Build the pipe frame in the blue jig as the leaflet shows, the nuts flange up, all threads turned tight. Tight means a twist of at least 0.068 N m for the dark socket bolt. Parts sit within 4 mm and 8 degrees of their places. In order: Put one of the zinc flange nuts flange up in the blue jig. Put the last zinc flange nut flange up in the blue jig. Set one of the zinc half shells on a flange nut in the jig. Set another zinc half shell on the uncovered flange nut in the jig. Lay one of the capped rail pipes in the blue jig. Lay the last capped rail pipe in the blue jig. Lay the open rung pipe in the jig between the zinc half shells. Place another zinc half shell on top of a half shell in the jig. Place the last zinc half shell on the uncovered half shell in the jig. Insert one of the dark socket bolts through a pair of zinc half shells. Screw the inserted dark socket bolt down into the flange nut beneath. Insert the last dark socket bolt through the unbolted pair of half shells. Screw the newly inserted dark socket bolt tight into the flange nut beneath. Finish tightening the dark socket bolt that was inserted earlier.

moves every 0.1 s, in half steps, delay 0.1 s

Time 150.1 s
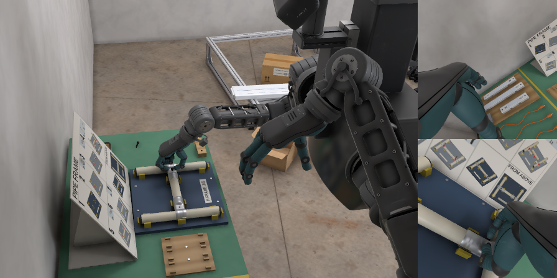C535 R473762575501600501408501460004t517533607i518562608m506543572r490540565e578714618 L533639425500600500599500516096t515512623i521394624m504394625r487393622e583640357

R498500500500394500500m500501502
R498500498498396498500e429464521
R498500498498392498500
R498498498500388498500
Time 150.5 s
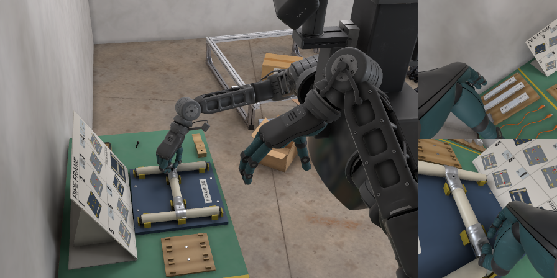C535 R473762574501600501450501413005t517533607i518562608m506544574r490540566e564705624 L533639425500600500599500516096t515512623i521394624m504394625r487393622e583640357

R500498498500384500500t500500499
R502498498500384498500
R502498498500412498500
R502498498500456498500
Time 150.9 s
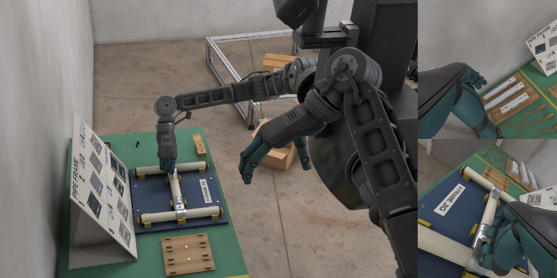C535 R473761573500600500532500405005t517533606i518562608m506544574r490540566e547706618 L533639425500600500599500516096t515512623i521394624m504394625r487393622e583640357

R502502502502488500500
hold
hold
R500504502t500504500i501495500
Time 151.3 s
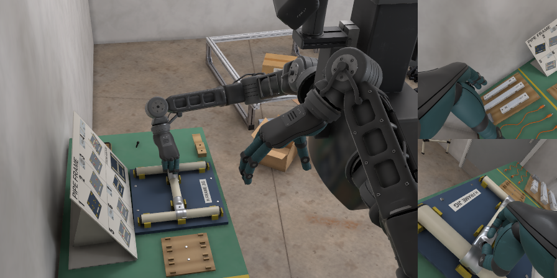C535 R473761574500600501537501407005t517533606i518562608m506544574r490540566e545706618 L533639425500600500599500516096t515512623i521394624m504394625r487393622e583640357

R503508506
R505508505t500504500i500495500
R502504502500508500500t500497500i500495500
R500502500500544500500i500495499
